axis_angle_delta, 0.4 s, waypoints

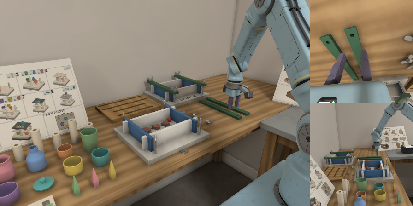R 501 -275 852, 0 0 -100, 2 100 0, 36. Camera -42 525 1251, 75 -53 -39, -58 -82 -1

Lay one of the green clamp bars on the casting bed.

position: -0.2 0.0 -3.5; rotation: 0.88 -0.46 0.15 0.4
